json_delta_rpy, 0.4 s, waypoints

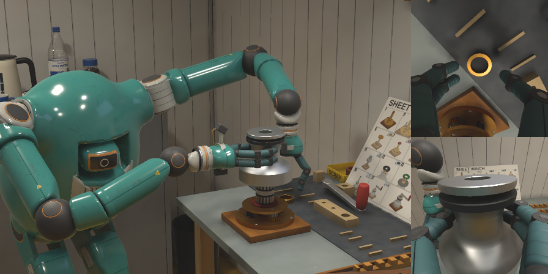R 542 211 201, 38 93 -1, 93 -38 1, 64, tips 0 -41 145, 12 40 146, -12 40 146. L 471 379 54, -1 1 -100, 86 51 0, 62, tips 0 40 146, 12 -39 147, -12 -39 147. Base. Camera 1582 -924 659, -72 65 -26, 67 74 -2

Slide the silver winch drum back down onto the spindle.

{"right": {"position": {"x": -1.4, "y": -0.4, "z": -25.4}, "grip": 0.39, "thumb": {"thumb_x": 0.0, "thumb_y": 35.6, "thumb_z": -9.8}, "index": {"index_x": 0.0, "index_y": -28.7, "index_z": -6.8}, "middle": {"middle_x": 0.0, "middle_y": -28.8, "middle_z": -6.9}}, "left": {"position": {"x": -0.5, "y": -0.3, "z": 0.5}, "grip": 0.50, "thumb": {"thumb_x": 0.0, "thumb_y": -0.1, "thumb_z": 0.0}, "index": {"index_x": 0.0, "index_y": 0.5, "index_z": 0.0}, "middle": {"middle_x": 0.0, "middle_y": 0.1, "middle_z": 0.0}}, "base": {"forward": -0.2, "left": 0.0, "turn_left": 0.0}}
